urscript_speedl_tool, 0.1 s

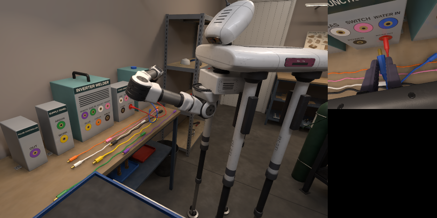R -150 392 1114, -52 82 23, 42 1 91, 14. Base. Camera 558, 1 39 92, 100 -3 0

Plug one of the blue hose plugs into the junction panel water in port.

speedl(in_tool([0.065, 0.055, 0.066, -0.15, 0.01, 0.21]), a=5)
rq_move(254)
set_base([0.000, 0.000, 0.00])
